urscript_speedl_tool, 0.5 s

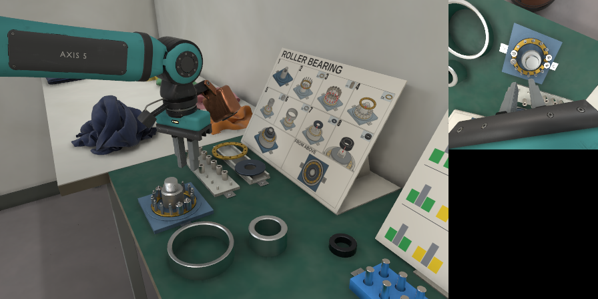R -103 379 692, 0 100 0, -85 0 52, 23. Camera 486, -3 45 89, 100 6 0

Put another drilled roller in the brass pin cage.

speedl(in_tool([-0.175, 0.066, 0.077, 0.00, 0.00, -0.48]), a=5)
rq_move(202)
